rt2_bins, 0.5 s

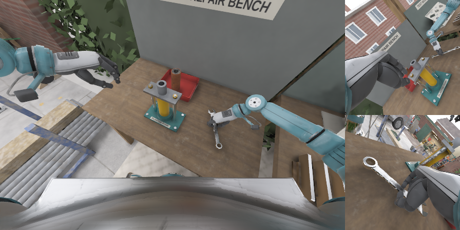R 407 -227 29, 1 8 -100, 2 100 8, 6, tips 18 31 107, 18 60 109, 7 44 66. L 421 197 329, 21 -31 -93, -52 77 -38, 13, tips 15 -33 125, 21 -61 126, 4 -61 125. Base. Head 0 58. Camera 128 0 594, 53 0 -85, 0 -100 0

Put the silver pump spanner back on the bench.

0 129 127 133 128 128 126 255 128 128 128 128 128 128 128 128 128 128 128 128 128 128 128 221 128 128 128 128 128 128 128 128 128 128 128 128 128 128
